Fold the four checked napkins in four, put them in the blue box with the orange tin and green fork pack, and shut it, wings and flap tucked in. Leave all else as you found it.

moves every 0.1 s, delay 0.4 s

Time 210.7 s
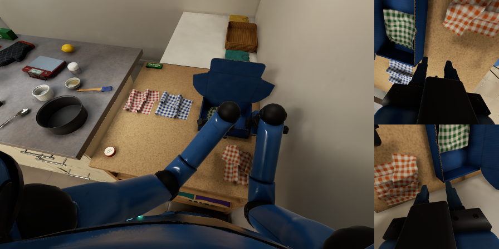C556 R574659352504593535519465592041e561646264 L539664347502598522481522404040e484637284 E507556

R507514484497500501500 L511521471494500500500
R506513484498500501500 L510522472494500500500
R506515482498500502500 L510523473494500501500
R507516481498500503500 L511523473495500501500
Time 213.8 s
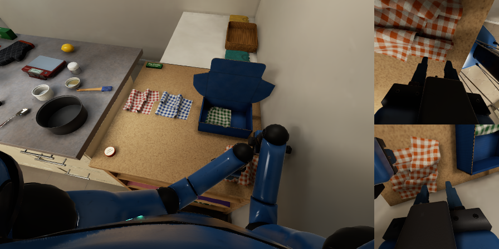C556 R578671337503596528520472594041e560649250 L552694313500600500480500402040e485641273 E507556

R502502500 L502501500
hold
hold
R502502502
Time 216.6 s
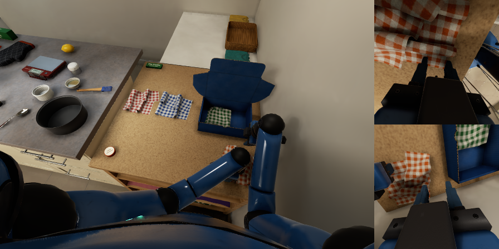C556 R572666345501596529520471594041e560648259 L552702313500600500480500402040e483641273 E507556

L500502500
L500503500
L500503500
L500502500
hold
L500501500500500500497
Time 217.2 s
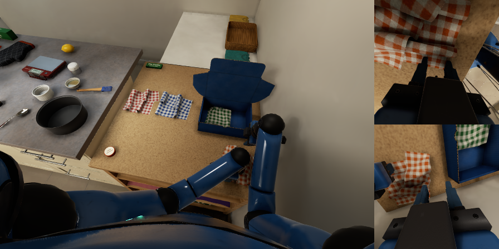C556 R572666345501596529520471594041e560648259 L552703313500600500480500402040e483641273 E507556

L500502500500500500496
L500502500500500500509
hold
L500502500500500500497
hold
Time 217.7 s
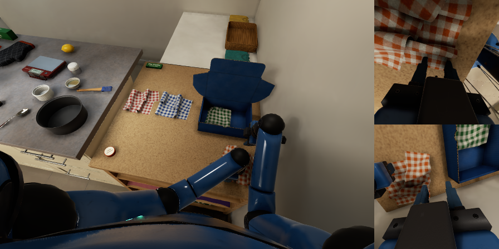C556 R572666345501596529520471594041e560648259 L552704314500600500480500402040e483641273 E507556

hold
L499502500500500500494
hold
hold
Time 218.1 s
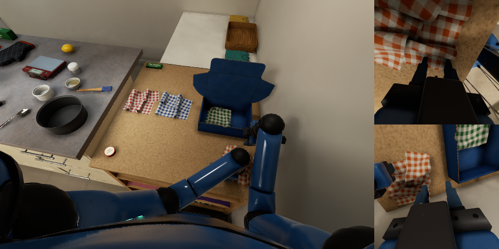C556 R572666345501596529520471594041e560648259 L552704314500600500480500402039e483641273 E507556

hold
L499503499
hold
hold
hold
L499502500
hold
hold
L499503500
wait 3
L499502500
hold
hold
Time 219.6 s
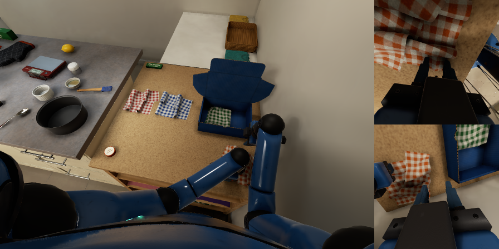C556 R572666345501596529520471594041e560648259 L552704314500600500480500402033e483641273 E507556

L499503500
hold
hold
hold
L499502500
hold
hold
L499503500
hold
hold
hold
L499502500
hold
hold
L499503500
hold
hold
hold
L499502500
hold
hold
L499503500
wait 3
L499502500
hold
hold
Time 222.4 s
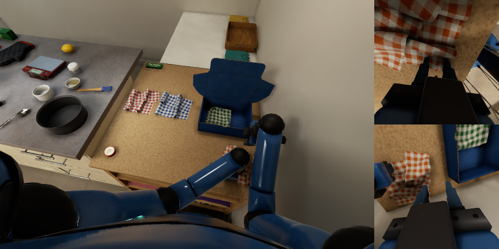C556 R572666345501596529520471594041e560648259 L552704314500600500480500402033e483641273 E507556

L499503500
L499503500500500500493
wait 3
L499502499500500500493
hold
L500503500
hold
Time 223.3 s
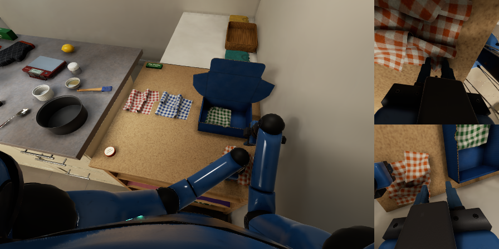C556 R572666345501596529520471594041e560648259 L552704314500600500480500402027e483641273 E507556

L500502500500500500493
hold
hold
L499503500
